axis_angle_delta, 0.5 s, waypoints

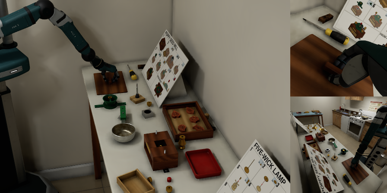R 136 654 24, -22 11 -97, 45 89 0, 26, tips 15 26 124, 21 67 126, 4 67 125. Base. Camera 2064 -515 1245, -69 51 -51, 60 80 -1

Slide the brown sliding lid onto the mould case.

position: 0.0 0.0 0.0; rotation: 0.55 0.60 0.58 0.2; gripper: 1.3; thumb: 0.0 0.6 0.0; index: 0.0 -0.9 0.0; middle: 0.0 -0.7 0.0
base: 0.0 0.0 0.0
